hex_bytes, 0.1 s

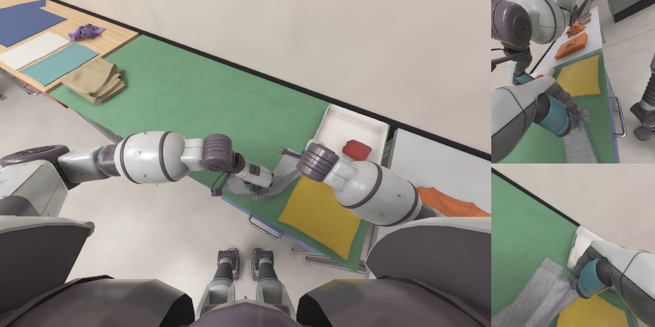R 241 610 318, 2 100 3, 57 -3 82, 0, tips 19 57 150, 26 69 154, 5 65 153. L 43 610 204, 1 100 -1, -100 1 2, 0, tips 23 -51 152, 32 -70 155, 6 -67 153. Base. Head 0 63. Camera 1514, 0 89 46, 100 0 0

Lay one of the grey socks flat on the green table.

80F81A82C800800800FFF8008008008008008008008008007F37ED840800800800FFF800800800800800800800800800800800800800800
